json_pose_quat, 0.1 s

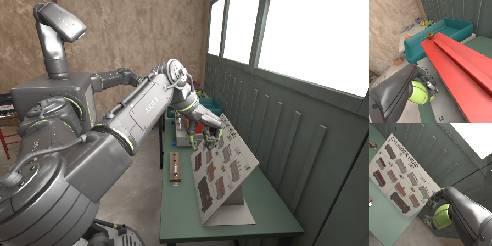R 412 -326 1136, -1 0 -100, 100 1 -1, 25, tips 15 27 124, 24 67 126, 6 67 125, -10 40 66, -21 39 60. L 583 408 922, 25 -7 -96, -33 -94 -2, 9, tips 17 -33 124, 24 -57 125, 6 -55 124, -10 -40 62, -21 -40 56. Base. Camera 204 -732 1403, 32 86 -40, 94 -34 3
{"right": {"position": [0.412, -0.326, 1.136], "rotation": [0.002, -0.705, -0.709, 0.003], "gripper": 0.025, "thumb": [0.015, 0.027, 0.124], "index": [0.024, 0.067, 0.126], "middle": [0.006, 0.067, 0.125], "ring": [-0.010, 0.040, 0.066], "little": [-0.021, 0.039, 0.060]}, "left": {"position": [0.583, 0.408, 0.922], "rotation": [0.011, 0.977, -0.169, 0.132], "gripper": 0.009, "thumb": [0.017, -0.033, 0.124], "index": [0.024, -0.057, 0.125], "middle": [0.006, -0.055, 0.124], "ring": [-0.010, -0.040, 0.062], "little": [-0.021, -0.040, 0.056]}, "base": [0.000, 0.000, 0.000]}

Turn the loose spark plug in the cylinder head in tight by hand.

{"left": {"position": [0.584, 0.409, 0.923], "rotation": [0.000, 0.960, -0.247, 0.134], "gripper": 0.000, "thumb": [0.017, -0.054, 0.116], "index": [0.022, -0.046, 0.121], "middle": [0.006, -0.047, 0.121], "ring": [-0.010, -0.040, 0.060], "little": [-0.021, -0.040, 0.054]}}
